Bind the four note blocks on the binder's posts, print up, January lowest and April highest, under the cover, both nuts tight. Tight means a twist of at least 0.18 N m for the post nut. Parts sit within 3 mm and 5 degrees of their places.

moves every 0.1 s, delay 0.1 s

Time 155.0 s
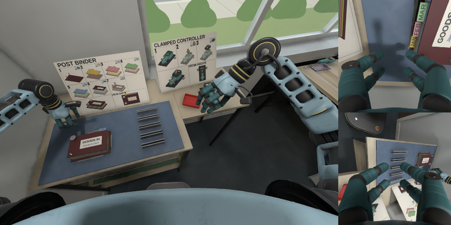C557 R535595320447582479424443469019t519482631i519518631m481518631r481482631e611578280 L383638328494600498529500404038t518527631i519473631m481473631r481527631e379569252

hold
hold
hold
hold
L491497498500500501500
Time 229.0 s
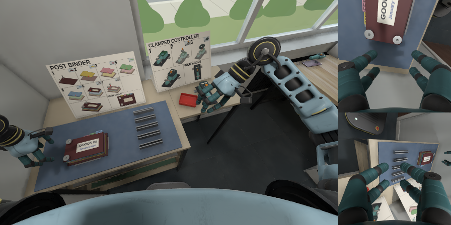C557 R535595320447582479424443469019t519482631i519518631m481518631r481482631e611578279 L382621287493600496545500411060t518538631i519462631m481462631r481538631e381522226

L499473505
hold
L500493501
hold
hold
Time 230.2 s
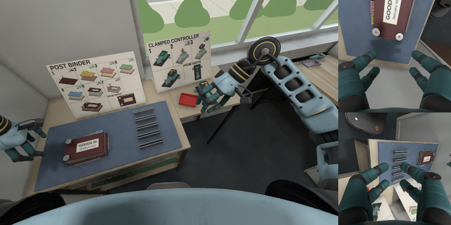C557 R535595320447582479424443469019t519482631i519518631m481518631r481482631e612578279 L382614288493600496545499411060t518538631i519462631m481462631r481538631e382520225

done
